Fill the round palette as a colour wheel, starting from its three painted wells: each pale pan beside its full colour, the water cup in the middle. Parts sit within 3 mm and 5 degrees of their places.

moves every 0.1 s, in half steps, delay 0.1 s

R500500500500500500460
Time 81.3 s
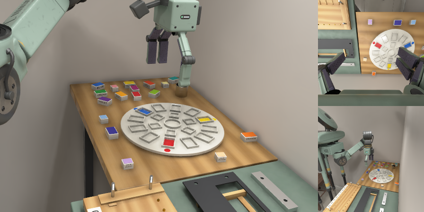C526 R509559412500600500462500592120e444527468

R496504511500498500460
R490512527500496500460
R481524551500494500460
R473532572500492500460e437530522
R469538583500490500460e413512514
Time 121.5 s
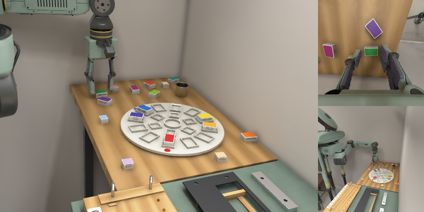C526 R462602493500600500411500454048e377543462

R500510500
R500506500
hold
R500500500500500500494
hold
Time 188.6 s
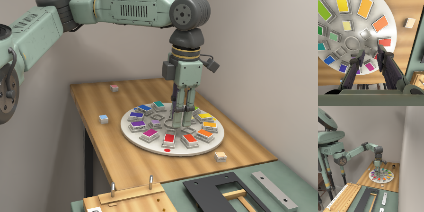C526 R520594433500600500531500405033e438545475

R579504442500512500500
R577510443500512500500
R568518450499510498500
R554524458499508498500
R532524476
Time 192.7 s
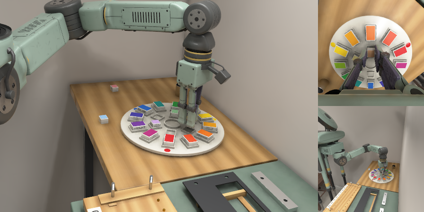C526 R527597442501600499439500421019e443550475

R498520501
R500514500
R502510499
R500508500
hold
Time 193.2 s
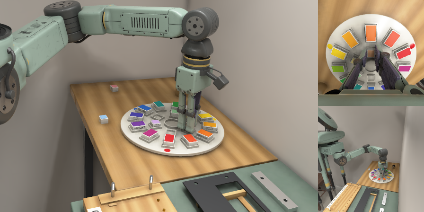C526 R527601442502600498439500421019e442552476

hold
hold
R500502500500500500510
R500500500500500500505
hold
hold
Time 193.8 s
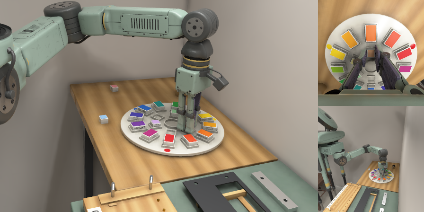C526 R526602442502600498439500421023e442552476

hold
hold
R498482501
R495464506
R479462525500504500500
R462470546501508502508
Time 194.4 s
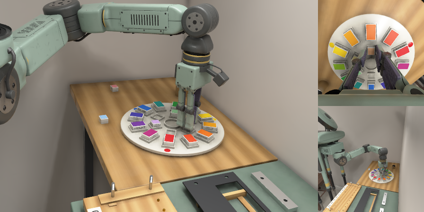C526 R526598443502600498439500421025e441551476

R446482562501512502500
R436490572500514500500e417478502
R431498578500516500500e414480499
R434498579501516502500
R435500578501514502500
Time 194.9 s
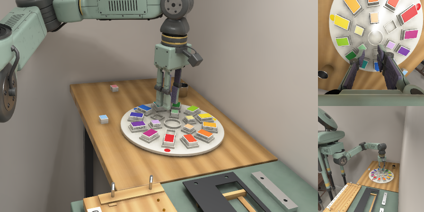C526 R511593460502600499430500429033e422547477

R434500576501514502500e430492489
R433500577501514502500e431480484
R434500576501514502500e439490485
R434500576501514502500
R433502577501514502500
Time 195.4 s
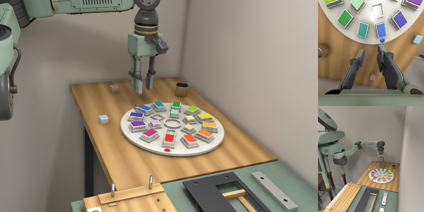C526 R493593481501600499421500439033e404546474

R434506579501516502500
R436512575501516502500
R444520566503512500500
R455526553502510499500
R472526533
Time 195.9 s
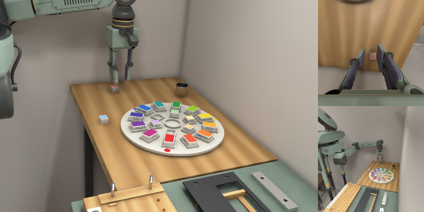C526 R476596501500600499413500450033e392550471

R490518513501502502500
R500510500
hold
R500500500
hold
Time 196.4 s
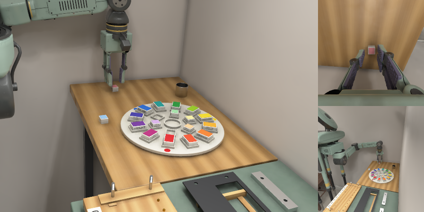C526 R472600506500600500412500453033e390553470

R500500500
R500510500
R499518498
R499520498
R500514500500500500484
R498510501
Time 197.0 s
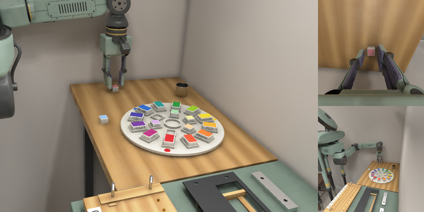C526 R472603505500600500412500453033e389554470

hold
R500502500
hold
R500500500500500500494
hold
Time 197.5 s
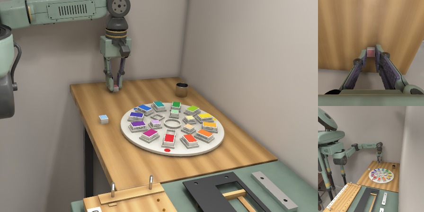C526 R472604505500600500412500453020e389555471

hold
hold
R500474500
R502448496
R511442482500504500500
